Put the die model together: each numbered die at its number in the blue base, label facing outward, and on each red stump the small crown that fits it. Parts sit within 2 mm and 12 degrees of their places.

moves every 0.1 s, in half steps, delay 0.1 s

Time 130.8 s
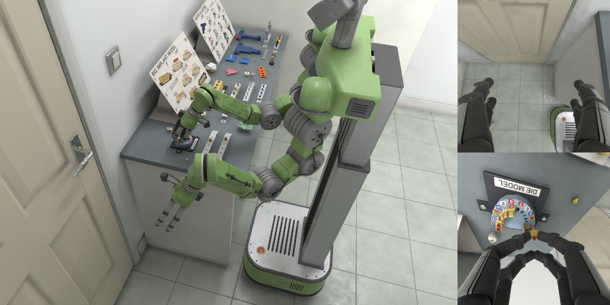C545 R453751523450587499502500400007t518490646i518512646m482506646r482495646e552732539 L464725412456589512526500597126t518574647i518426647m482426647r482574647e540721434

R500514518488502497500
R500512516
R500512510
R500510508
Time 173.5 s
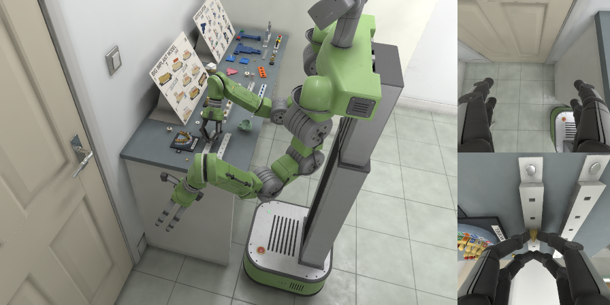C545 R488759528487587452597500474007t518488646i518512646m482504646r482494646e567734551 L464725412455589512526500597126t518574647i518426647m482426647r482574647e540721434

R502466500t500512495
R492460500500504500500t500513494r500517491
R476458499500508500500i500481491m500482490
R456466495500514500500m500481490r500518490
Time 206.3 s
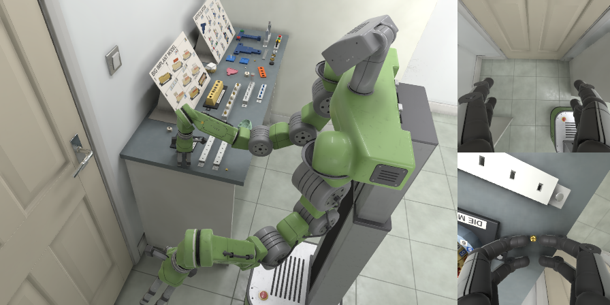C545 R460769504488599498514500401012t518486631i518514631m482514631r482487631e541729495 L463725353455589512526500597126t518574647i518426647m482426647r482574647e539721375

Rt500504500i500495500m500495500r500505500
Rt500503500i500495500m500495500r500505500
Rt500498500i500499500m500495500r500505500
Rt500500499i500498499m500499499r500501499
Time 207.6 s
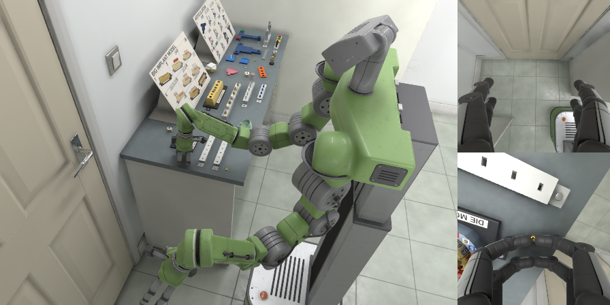C545 R460768504488599498514500401004t518490631i518510631m482506629r482494629e541729495 L463725353456589512526500597126t518574647i518426647m482426647r482574647e539721375

R502456500
R502446500
R500440508500504500500
R497440522500510500500
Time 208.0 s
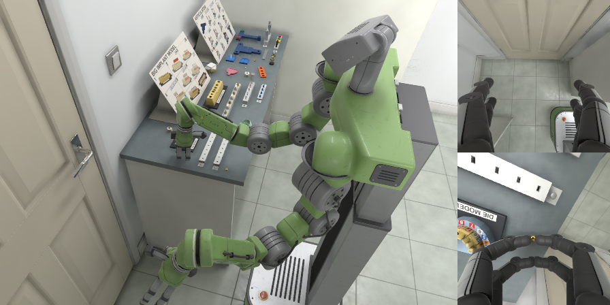C545 R460760504488599498514500401004t518490631i518510631m482506629r482494629e539725496 L463725353455589512526500597126t518574647i518426647m482426647r482574647e539721375

R491454541500518500500
R485476560500528500500
R482492572500534498500
R484498574500536500500
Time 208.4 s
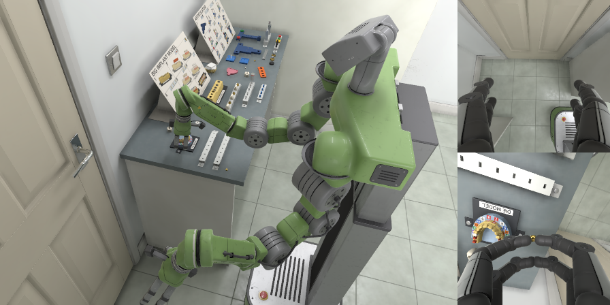C545 R458751511487599500502500400004t518490631i518510631m482506629r482494629e535720499 L463725353455589512526500597126t518574647i518426647m482426647r482574647e539721375

R485498570500534500500
R487498567500532500500
R489498559502528500500
R490500553502526502500
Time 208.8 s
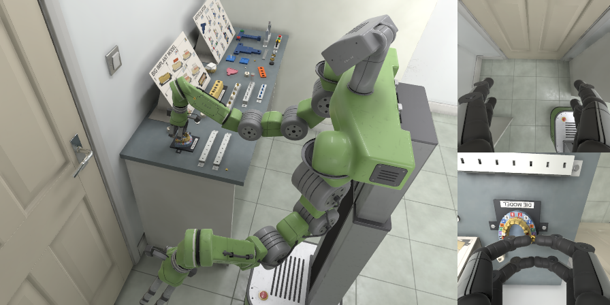C545 R454751526489599502477500403004t518490631i518510631m482506629r482494629e531716505 L463725353455589512526500597126t518574647i518426647m482426647r482574647e539721375

R492500545502522502500
R491502539500520502500
R495508532500514500500
R498518520500508500500
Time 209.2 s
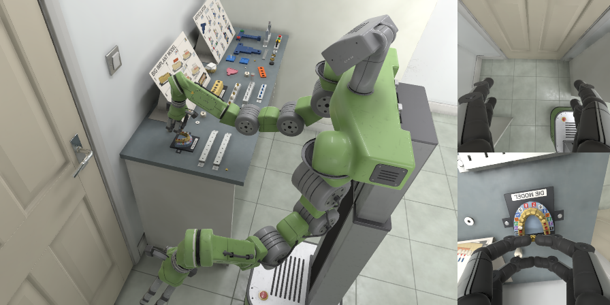C545 R452752535489599505462500408004t518490631i518510631m482506629r482494629e528714510 L463725353455589512526500597126t518574647i518426647m482426647r482574647e539721375

R501522506502504500500
R502518500
R502510500
hold
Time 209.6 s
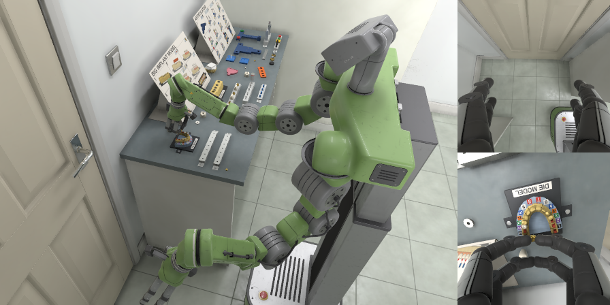C545 R451755538489599506458501409004t518490631i518510631m482506629r482494629e528714511 L463725353455589512526500597126t518574647i518426647m482426647r482574647e539721375

hold
R504500499
hold
hold
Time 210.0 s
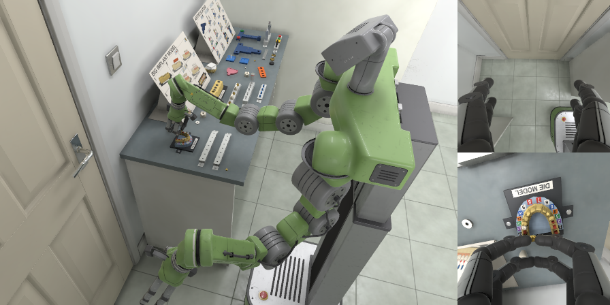C545 R451756538489599506458501409004t518490631i518510631m482506629r482494629e528714511 L463725353455589512526500597126t518574647i518426647m482426647r482574647e539721375

hold
R502498500
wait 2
R507498506500498502500
R510500512499494504500
R511500515501494504500
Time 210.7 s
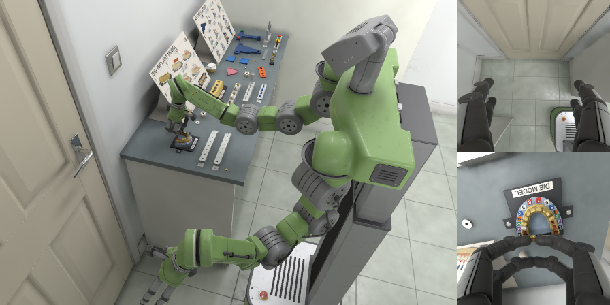C545 R451756538489599506458500409004t518490631i518510631m482506629r482494629e529715511 L463725353455589512526500597126t518574647i518426647m482426647r482574647e539721375

R510500512501494504500
R508506508
R505508505
R502508502
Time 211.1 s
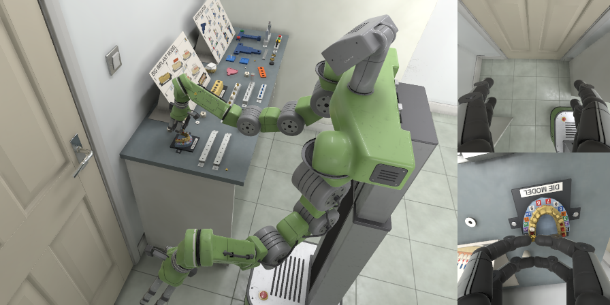C545 R453757541486599505462500408004t518490631i518510631m482506629r482494629e531717512 L463725353455589512526500597126t518574647i518426647m482426647r482574647e539721375

R502506500
R502506500
R502506500
R502504500
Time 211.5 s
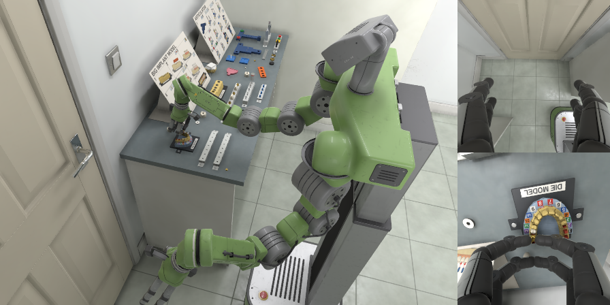C545 R453759541486599505462500408004t518490631i518510631m482506629r482494629e531718512 L463725353455589512526500597126t518574647i518426647m482426647r482574647e539721375

R502504500
hold
hold
hold
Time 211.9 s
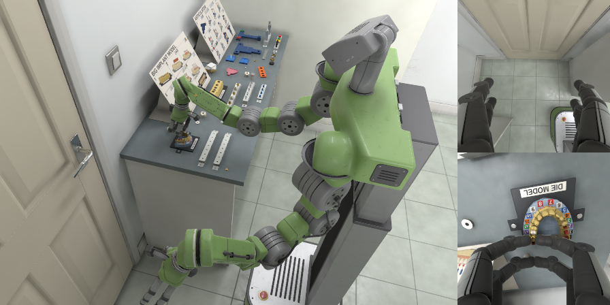C545 R453760541486599505462500408004t518490631i518510631m482506629r482494629e531718512 L463725353455589512526500597126t518574647i518426647m482426647r482574647e539721375

R502498500t500505497i500493496m500495497r500505497
R502496500t500502499i500497499m500498499r500502499
R502492500500502500500t500499500i500501500m500501500r500499500
R502488500498504498500t500498500
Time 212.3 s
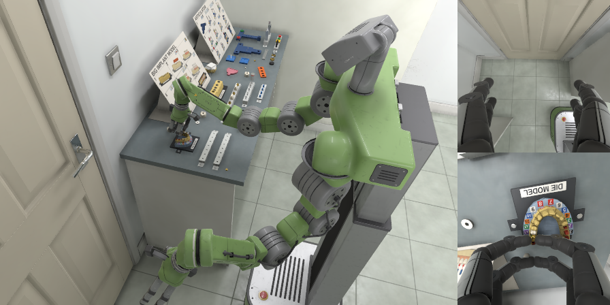C545 R453760541486599505462500408004t518490631i518510631m482506629r482494629e531718512 L463725353455589512526500597126t518574647i518426647m482426647r482574647e539721375

R502488500t500497500i500503500m500502500r500498500
Rt500495500i500506500m500506500r500493500
Rm500507501r500492501
Rt500498500m500506501
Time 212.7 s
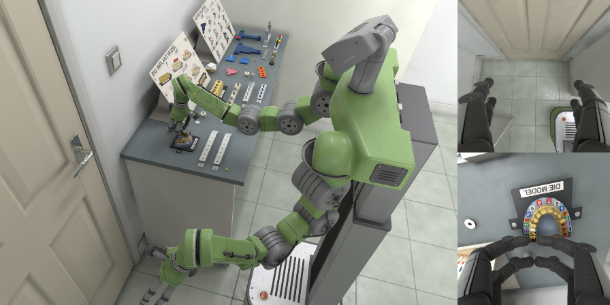C545 R453758541487599505460499408010t518487631i518512631m482509629r482492629e530716512 L463725353455589512526500597126t518574647i518426647m482426647r482574647e539721375

hold
Rt500505500i500496500m500497501r500503501
R502494500500500498500t500507500i500495500m500495500r500505500
R502492502500502498500i500495500m500495500
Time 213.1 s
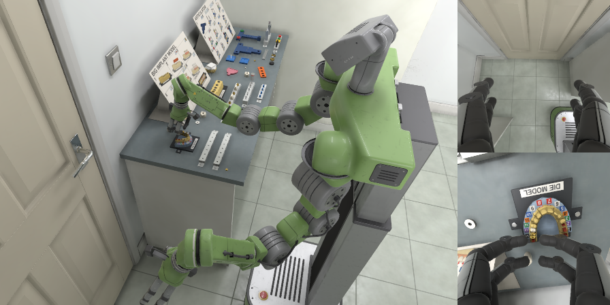C545 R453758541487599505460499408014t518485631i518515631m482514631r482486631e530716512 L463725353455589512526500597126t518574647i518426647m482426647r482574647e539721375

Rt500504500i500494500m500495500r500505500
R502500500t500503500i500494500m500495500r500505500
R502504500t500503500i500494500m500495500r500505500
R502508500t500504500m500496500r500504500
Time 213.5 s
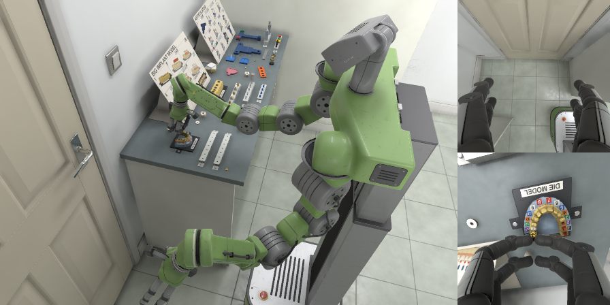C545 R452757541489599505459500409000t518492631i518508631m482508631r482492631e530715512 L463725353455589512526500597126t518574647i518426647m482426647r482574647e539721375

R504510501t500501499i500496498m500497498r500503498
R504512499t500502498i500495497m500495497r500505497
R504514499t500503498i500494497m500494497r500506497
R502512500t500505497i500492495m500491495r500509495
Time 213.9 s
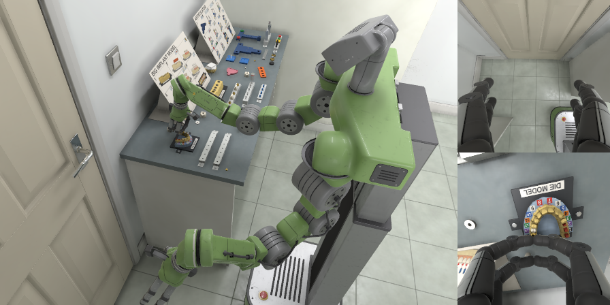C545 R452759541488599505459500409000t518493630i518506631m482506631r482494631e530716512 L463725353455589512526500597126t518574647i518426647m482426647r482574647e539721375

R502512500i500491496
Rt500505498i500491496r500509495
Rm500491495
hold
R504510501
R504506501t500502499i500496498m500496496r500505496
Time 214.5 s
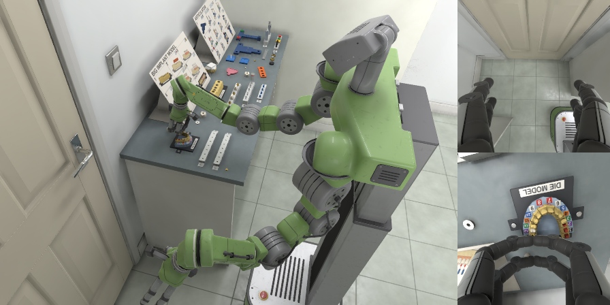C545 R452759541488599505459500409000t518494629i518505629m482506631r482494631e530716512 L463725353455589512526500597126t518574647i518426647m482426647r482574647e539722375

R504500501t500495501i500504500m500504499r500497499
R504496501t500491502i500509501m500509500r500491500
R504492501500500500500t500491502i500510501m500509500r500491500
R509484498t500493502m500507501r500493501
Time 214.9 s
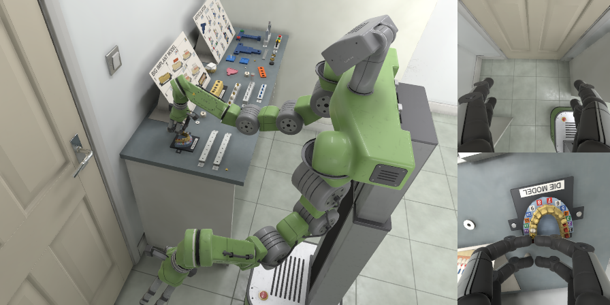C545 R452759541489599505459500409006t518488630i518510630m482511630r482490630e530716512 L463725353456589512526500597126t518574647i518426647m482426647r482574647e539721375

R514478493500498502500t500498500
R525472487500496502500
R535468481502494502500
R547462473501492504500
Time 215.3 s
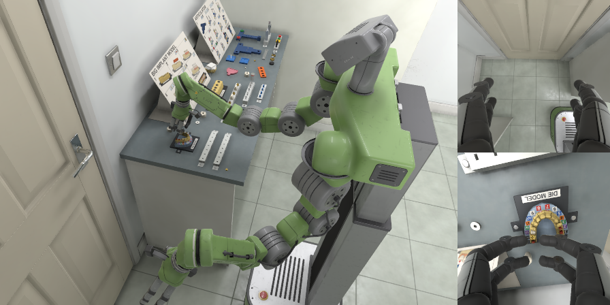C545 R457753539487599505462500408015t518485631i518516630m482515631r482485631e533718511 L463725353455589512526500597126t518574647i518426647m482426647r482574647e539721375

R556460467501492504500
R563458465501490504500
R563458465501490504500
R560460468502490502500
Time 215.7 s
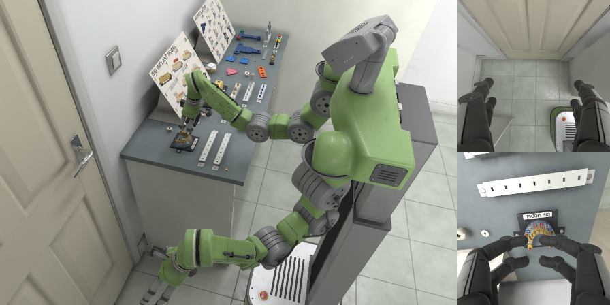C545 R467746533483598505467500406015t518485631i518516630m482515631r482485631e540721507 L463725353456589512526500597126t518574647i518426647m482426647r482574647e539721375

R553464471502492502500
R544470475500494502500
R537476479500494500500
R530480484500494500500
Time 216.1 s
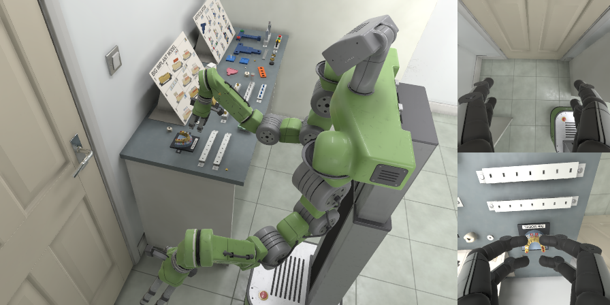C545 R477739527480598505472500404015t518485631i518516630m482515631r482485631e550721503 L463725353456589512526500597126t518574647i518426647m482426647r482574647e539721375

R523486489
R513492495
hold
R502498500
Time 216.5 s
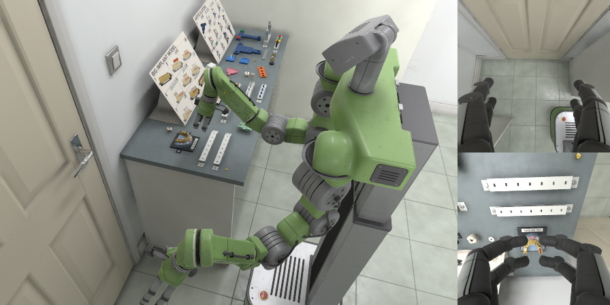C545 R480737525480598505474500403015t518485631i518516630m482515631r482485631e554718502 L463725353455589512526500597126t518574647i518426647m482426647r482574647e539721375

Re513478495
Re513480495
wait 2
R502500500
B500496500
B501490500
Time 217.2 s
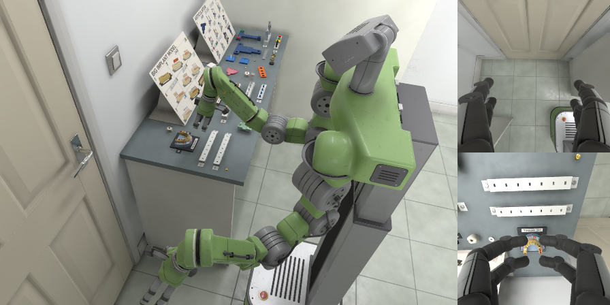C545 R480737525480598505474500403015t518485631i518516630m482515631r482485631e554718502 L463725353455589512526500597126t518574647i518426647m482426647r482574647e539721375

B502482500
B503475500
B504468500
B505461500
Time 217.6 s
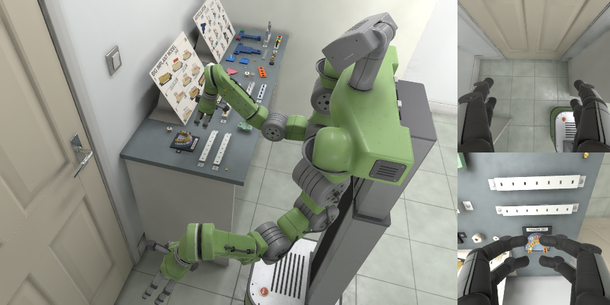C545 R481737533480598505474500403015t518485631i518516630m482515631r482485631e556718511 L464725361456589512526500597126t518574647i518426647m482426647r482574647e541721385

B505455500
B505449500
B506444500
B507439500
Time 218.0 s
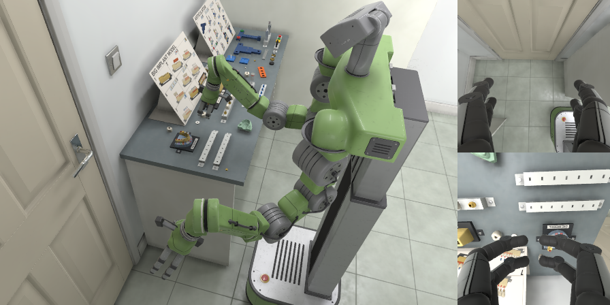C545 R484737552480598505474500403015t518485631i518516630m482515631r482485631e559718532 L467725380456589512526500597126t518574647i518426647m482426647r482574647e544721405

B507435500
B508431500
B508429500
B508427500
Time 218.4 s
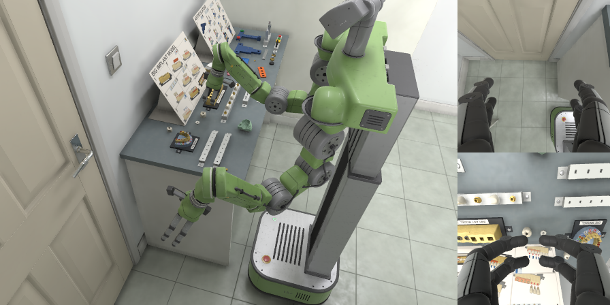C545 R488737575480598505474500403015t518485631i518516630m482515631r482485631e562718552 L470725403456589512526500597126t518574647i518426647m482426647r482574647e547721426

B508425499
B508424499
B508425500
B508426500
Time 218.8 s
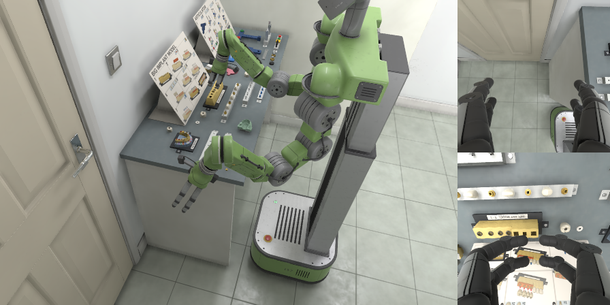C545 R493737610480598505474500403015t518485631i518516630m482515631r482485631e567718590 L476725438456589512526500597126t518574647i518426647m482426647r482574647e552721464

B509428500
B508431500
B508434500
B507437500
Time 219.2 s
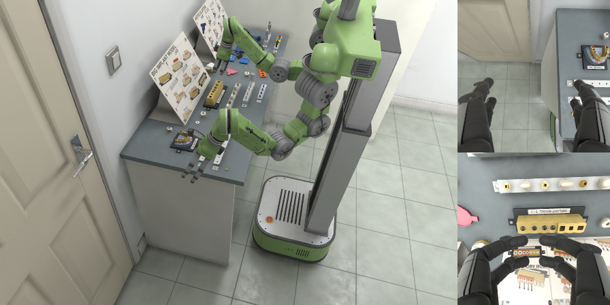C545 R497737636480598505474500403015t518485631i518516630m482515631r482485631e571718612 L479725464455589512526500597126t518574647i518426647m482426647r482574647e555721486

B507442500
B506448500
B505453500
B504459500
